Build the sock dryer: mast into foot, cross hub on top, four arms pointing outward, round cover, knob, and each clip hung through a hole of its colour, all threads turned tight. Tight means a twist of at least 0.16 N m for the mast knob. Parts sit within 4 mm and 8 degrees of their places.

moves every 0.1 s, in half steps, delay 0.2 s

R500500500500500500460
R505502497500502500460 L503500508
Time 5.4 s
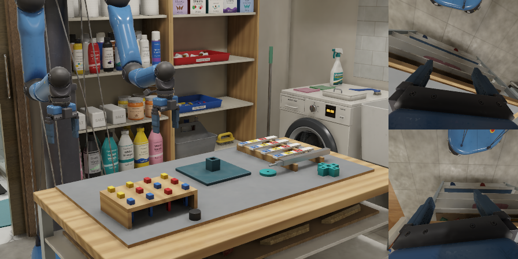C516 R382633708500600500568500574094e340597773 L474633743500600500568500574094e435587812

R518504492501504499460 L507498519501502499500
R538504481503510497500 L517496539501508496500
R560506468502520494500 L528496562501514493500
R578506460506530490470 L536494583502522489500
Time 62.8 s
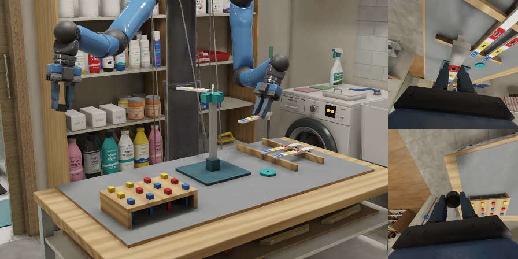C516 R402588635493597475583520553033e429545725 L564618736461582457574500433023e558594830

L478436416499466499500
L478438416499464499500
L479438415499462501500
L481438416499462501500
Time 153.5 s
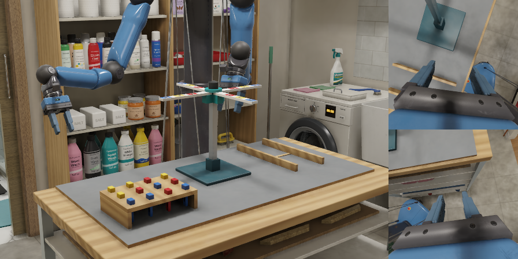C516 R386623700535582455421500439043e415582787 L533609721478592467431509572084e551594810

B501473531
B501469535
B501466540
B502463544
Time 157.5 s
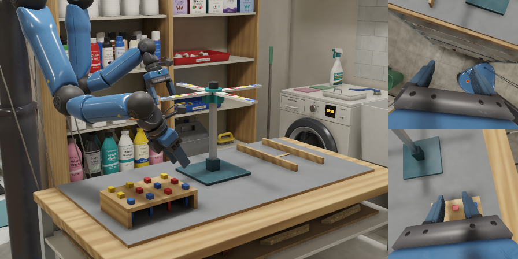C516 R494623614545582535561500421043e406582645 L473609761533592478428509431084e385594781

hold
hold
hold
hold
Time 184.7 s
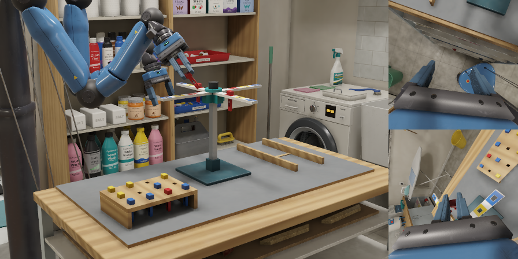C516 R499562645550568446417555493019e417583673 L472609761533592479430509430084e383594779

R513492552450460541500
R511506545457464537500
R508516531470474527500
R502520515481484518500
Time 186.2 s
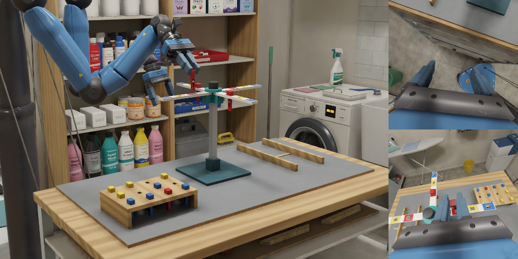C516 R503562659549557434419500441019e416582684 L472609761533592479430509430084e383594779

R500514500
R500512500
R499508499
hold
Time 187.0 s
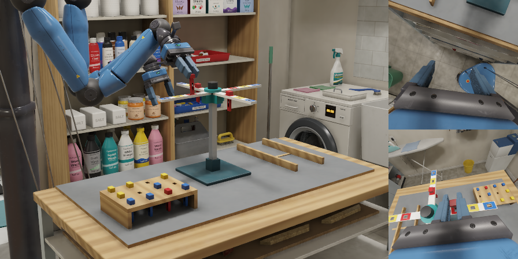C516 R502565659549556433419500441019e414583683 L472609761533592479430509430084e383594779

R503490500501500501500
R503484500
R500482500
R497488500
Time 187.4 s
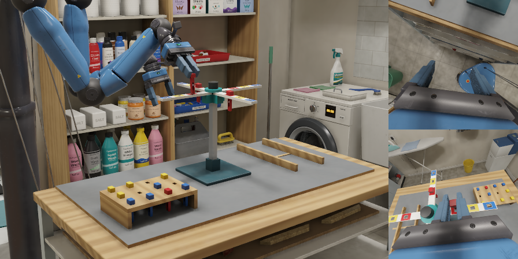C516 R503564659548557434419500441019e415583683 L472609761533592479430509430084e383594779

hold
hold
hold
hold
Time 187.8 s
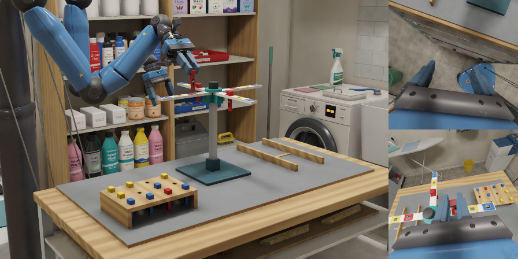C516 R503562659548557434419500441019e417582684 L472609761533592479430509430084e384594779

hold
R500498500
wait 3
R500496500503500503500
R500494500504500504500
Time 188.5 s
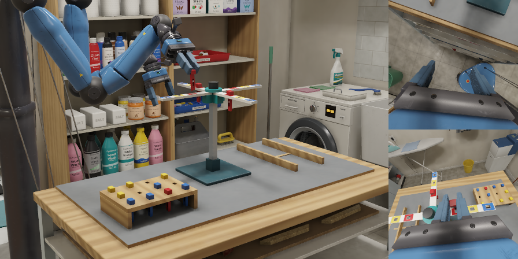C516 R503562659548557434419500441019e417582684 L472609761533592479430509430084e384594779

R499494501507502507500
R499498501509502508500
R500506500
R499516499503500503500
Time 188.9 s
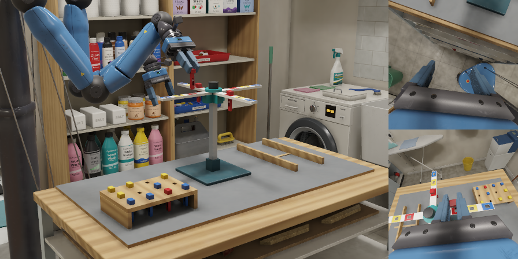C516 R503561660546561435419500442019e419581684 L472609761533592479430509430084e383594779

R497518500
R499516501
R500514500
R500512500
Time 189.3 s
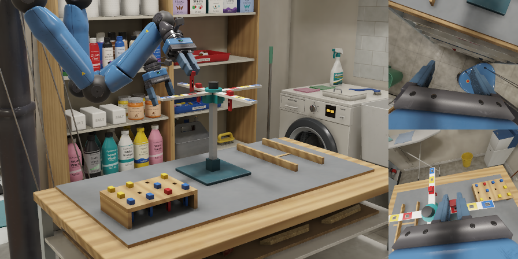C516 R503563659544564437418499442019e419581683 L472609761533592479430509430084e383594779

hold
hold
hold
R500510500
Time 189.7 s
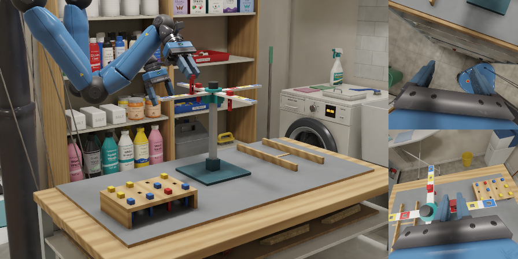C516 R502566660544564437418499442019e418581683 L472609761533592479430509430084e383594779

R500524500
R500538500
R500544500
R500538500
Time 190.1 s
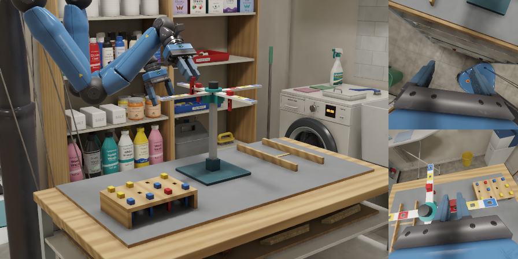C516 R503569660544564437419499442019e417582683 L472609761533592479430509430084e384594779

R500528500501500499523
R500514500
R500504500500500500500
hold
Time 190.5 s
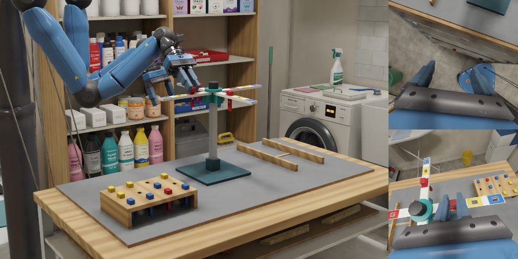C516 R503577660544564437418500442019e412585681 L472609761533592479430509430084e384594779

hold
hold
hold
hold
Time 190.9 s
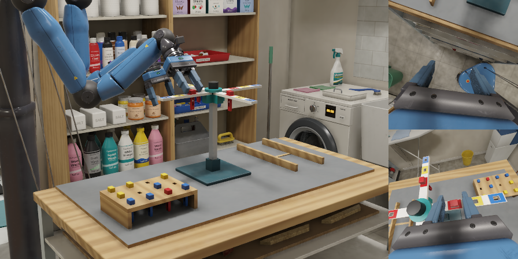C516 R503578660544564437418500442042e412585681 L472609761533592479430509430084e383594779

R499488501
R500476497500502500500
R499474483504508498500
R499482465510518498500
R502494438515528495500
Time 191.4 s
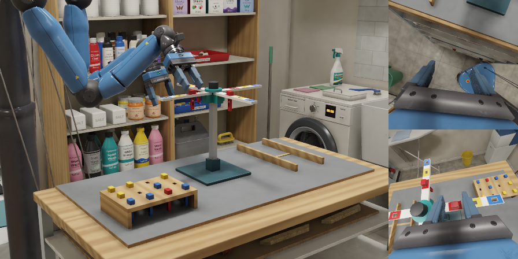C516 R503574659544564437418500443042e414584682 L472609761533592479430509430084e383594779

R503506412519534493500
R501520399524540491500
R499532398526542488500
R497540404529544488500
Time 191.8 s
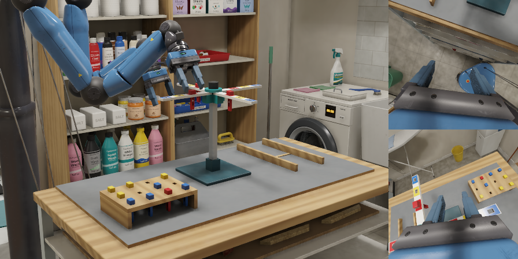C516 R503574647534569437409508460042e420581677 L472609762533592479430509430084e383594779

R493546408532544488500
R488552414533544489500
R482560420534544492500
R478566425535546494500
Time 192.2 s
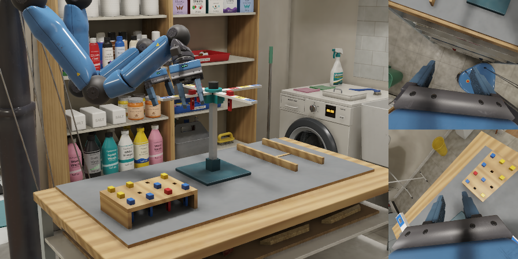C516 R502584623519582446403523500042e424578666 L472609761533592479430509430084e383594779

R473568428534546495500
R469572432532544497500
R465576440533544499500
R461578447530544502500
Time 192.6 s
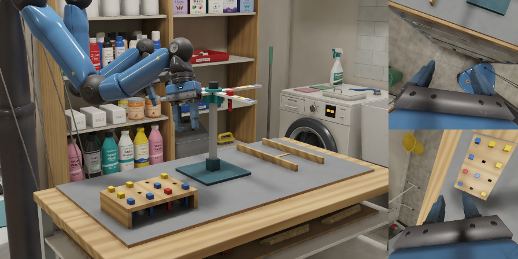C516 R497599606507593465411521539042e424576654 L472609761533592479430509430084e383594779

R460580451526542504500
R464576460520534504500
R468570469516528503500
R478560483511522502500
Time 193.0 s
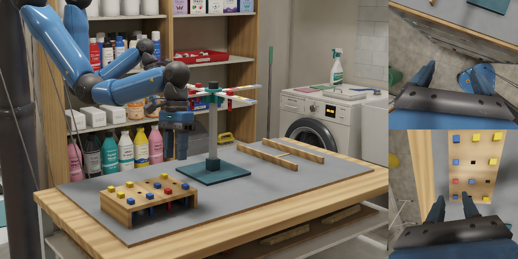C516 R489617594497599485428508569042e423574644 L472609761533592479430509430084e383594779

R487548491507514501500
R494532495504508501500
R499520499
hold
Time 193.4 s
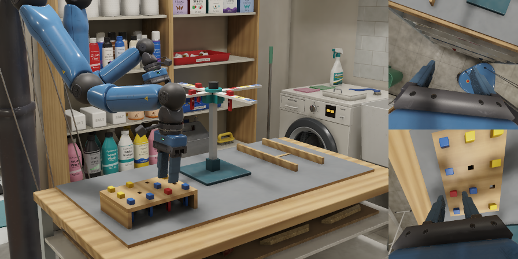C516 R484629591493600494439500579042e422572639 L472609761533592479430509430084e383594779

R497502500500500500500
hold
hold
hold
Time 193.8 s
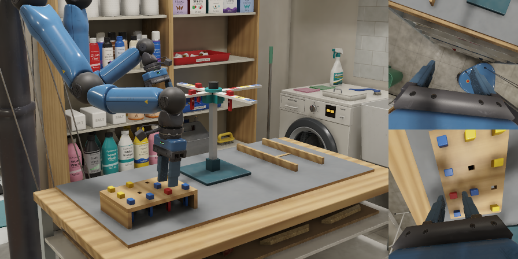C516 R484631591493600495440500580042e422572638 L472609761533592479430509430084e383594779

R500512500
R501526501
R501528501
R500524500500500500467
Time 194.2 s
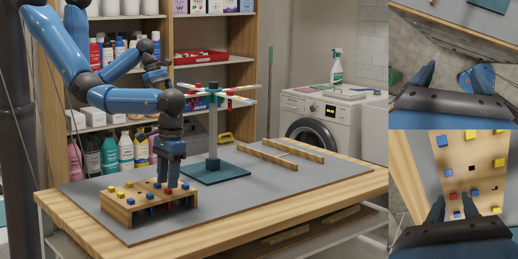C516 R484632591493600495440500580042e422572638 L472609761533592479430509430084e383594779

R499518499
hold
R500502500
hold
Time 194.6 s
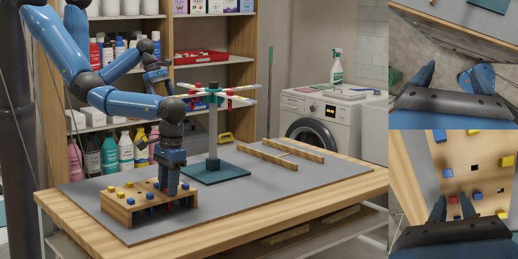C516 R484638591493600495440500580035e423571638 L472609761533592479430509430084e383594779

hold
hold
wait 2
R500488500
R500472500
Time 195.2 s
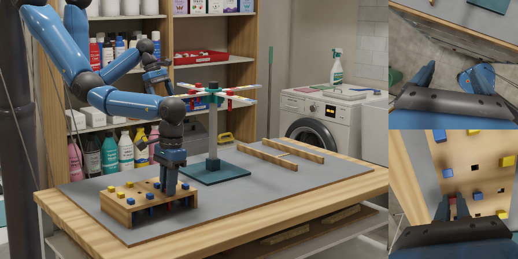C516 R484638590493600495440500580019e423571638 L472609761533592479430509430084e383594779

R500452500
R499440501
R499434501
R500436500
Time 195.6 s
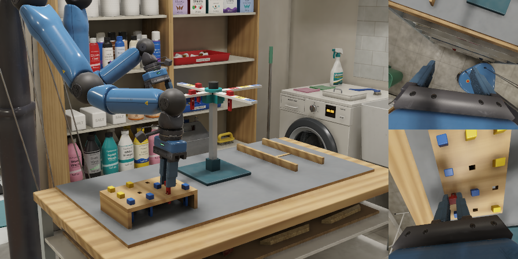C516 R484630590493600495440500580019e422572638 L472609761533592479430509430084e383594779

R502446504499502501500
R504460511497506500500
R515476529493512499500
R526486549487520499500
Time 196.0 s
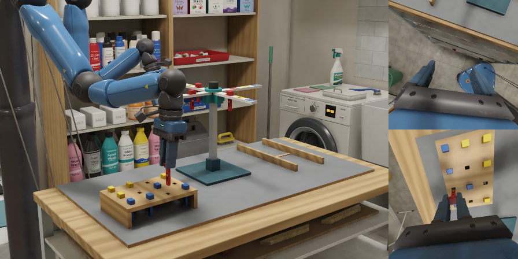C516 R485618591493600494441501581019e423571638 L472609761533592479430509430084e384594779

R541482566479528497500
R555472573473532495500
R564460570471534490500
R569448561469536486500
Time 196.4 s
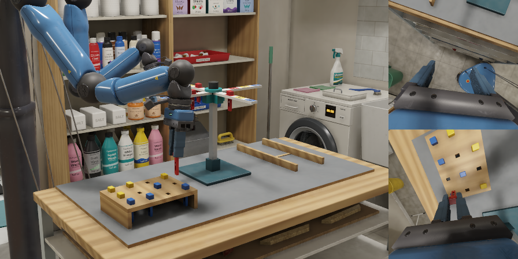C516 R490614600493599485453510588019e425573645 L472609761533592479430509430084e384594779

R571438550469534483500
R572434542472532483500
R569428537475532480500
R569422534477532477500
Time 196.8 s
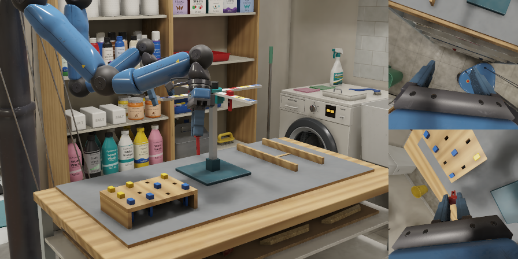C516 R507601615495592462482537591019e433569655 L472609762533592479430509430084e383594779

R567420536482530476500
R565418536486530477500
R562420539490530475500
R558420543496530475500
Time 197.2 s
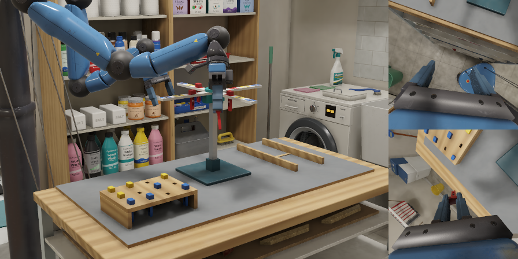C516 R522584623499586448511551585019e445558662 L472609761533592479430509430084e383594779

R553424555503532476500
R547430568511532475500
R538440581520534478500
R528452595529534483500
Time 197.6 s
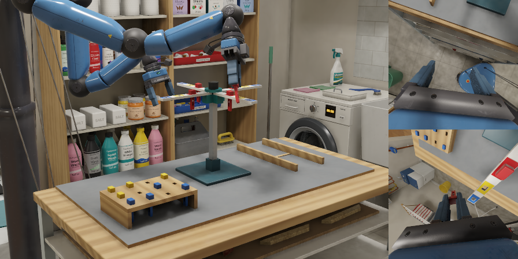C516 R533569632502584446537550579019e455541668 L472609761533592479430509430084e383594779

R515470607535532488500
R504486613539532492500
R496502616542530497500
R490512614544526502500
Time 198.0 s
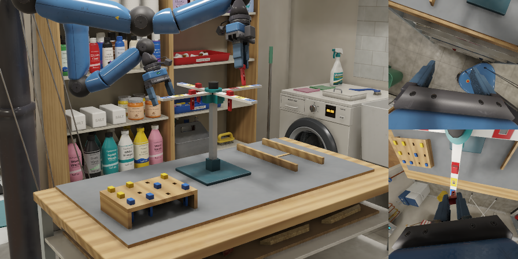C516 R540559652502593463562528574019e461524673 L472609761533592479430509430084e383594779

R487522606541524505500
R484526593536520505500
R487522566526514504500
R491518537517510502500
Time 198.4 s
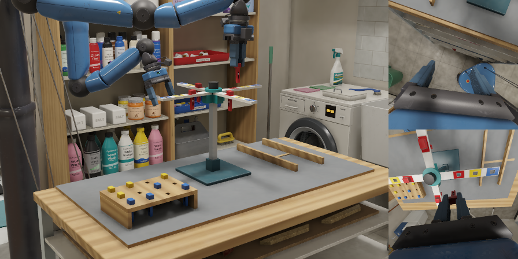C516 R538562680496600496577506563019e462519677 L472609761533592479430509430084e383594779

R494510516
hold
hold
hold
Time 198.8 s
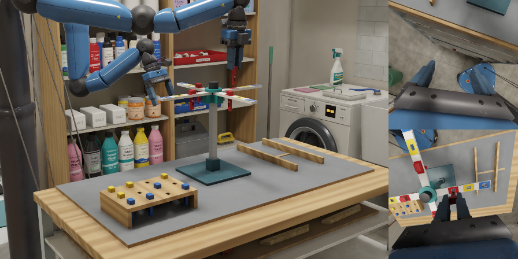C516 R536565687495600507581500558019e461523678 L472609761533592479430509430084e384594779

R500500500500502500500
hold
hold
R500502500
R499508501
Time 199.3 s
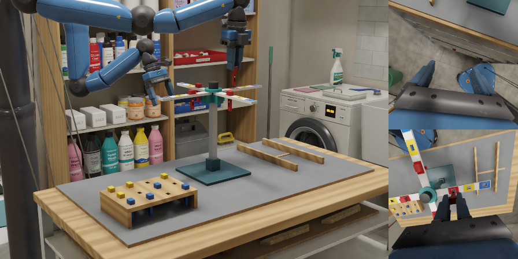C516 R536565687495600507582500558019e461523678 L472609761533592479430509430084e383594779

R499512501
R499512501
R500512500
R500512500
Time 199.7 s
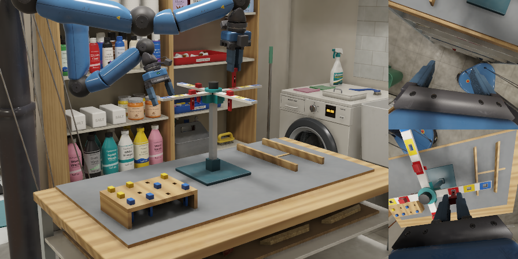C516 R536566687495600507582500558019e461524678 L472609761533592479430509430084e383594779

hold
hold
hold
R499512499
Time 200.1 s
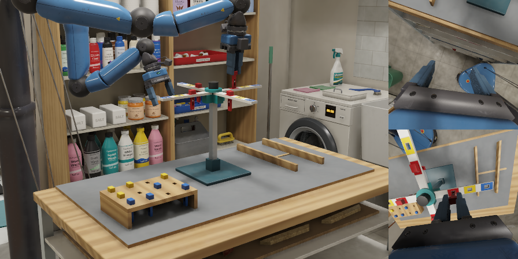C516 R536569687495600507582500558019e461525678 L472609761533592479430509430084e383594779

R499524499
R499538499
R500544500
R500538500
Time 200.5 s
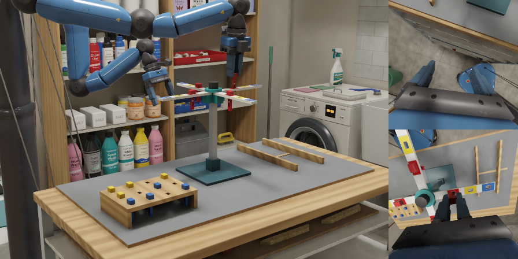C516 R536571687495600507582500558019e460526678 L472609761533592479430509430084e383594779

R499526501500500500523
R499514501
R500504500
hold
